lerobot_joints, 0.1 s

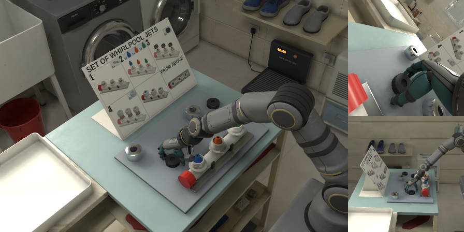R joints -12 34 -3 102 44 9 -48, 566 110 868, 0 0 -100, 96 29 0, 59, tips 12 0 104, 18 71 105, 3 72 105. Torso joints 540. Base. Camera -15 642 1849, 51 -49 -70, -73 -68 -6
{"j1.pos": -12.0, "j2.pos": 34.5, "j3.pos": -3.5, "j4.pos": 102.0, "j5.pos": 43.6, "j6.pos": 9.5, "j7.pos": -48.1, "grip.pos": 73, "thumb_x.pos": 12.5, "thumb_y.pos": -0.1, "thumb_z.pos": 104.4, "index_x.pos": 17.6, "index_y.pos": 70.9, "index_z.pos": 105.2, "middle_x.pos": 3.3, "middle_y.pos": 72.2, "middle_z.pos": 105.0, "t1.pos": 539.9, "forward.pos": 0.0, "left.pos": 0.0, "turn_left.pos": 0.0}

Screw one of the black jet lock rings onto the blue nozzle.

{"j1.pos": -12.0, "j2.pos": 34.5, "j3.pos": -3.4, "j4.pos": 102.0, "j5.pos": 43.6, "j6.pos": 9.4, "j7.pos": -48.2, "grip.pos": 62, "thumb_x.pos": 12.5, "thumb_y.pos": 4.9, "thumb_z.pos": 104.4, "index_x.pos": 17.6, "index_y.pos": 65.9, "index_z.pos": 105.2, "middle_x.pos": 3.3, "middle_y.pos": 67.2, "middle_z.pos": 105.0, "t1.pos": 539.9, "forward.pos": 0.0, "left.pos": 0.0, "turn_left.pos": 0.0}
